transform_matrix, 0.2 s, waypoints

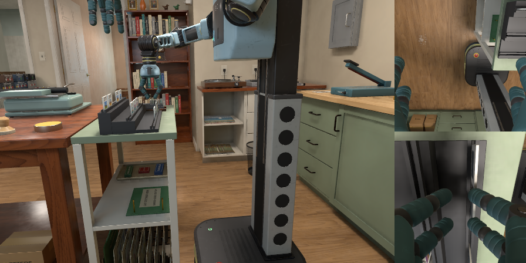R 379 -198 891, 0 0 -100, -100 0 0, 16, tips 19 -16 131, 19 16 131, -19 16 131, -19 -16 131. L 438 269 1114, 0 0 -100, 0 -100 0, 112, tips 19 66 131, 19 -66 131, -19 -66 131, -19 66 131. Base. Camera 293 964 1005, -9 -97 -24, -99 10 -2
right matrix: 0.000 -1.000 -0.001 0.379 -1.000 0.000 0.002 -0.198 -0.002 0.001 -1.000 0.891; gripper: 0.016; thumb: 0.019 -0.016 0.131; index: 0.019 0.016 0.131; middle: -0.019 0.016 0.131; ring: -0.019 -0.016 0.131
left matrix: 1.000 0.000 -0.002 0.438 0.000 -1.000 0.001 0.269 -0.002 -0.001 -1.000 1.114; gripper: 0.112; thumb: 0.019 0.066 0.131; index: 0.019 -0.066 0.131; middle: -0.019 -0.066 0.131; ring: -0.019 0.066 0.131
base: 0.000 0.000 0.000

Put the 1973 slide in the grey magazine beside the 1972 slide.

right matrix: 0.000 -1.000 -0.002 0.372 -1.000 0.000 0.009 -0.133 -0.009 0.002 -1.000 0.890
left matrix: 1.000 0.000 -0.002 0.438 0.000 -1.000 0.000 0.269 -0.002 0.000 -1.000 1.114
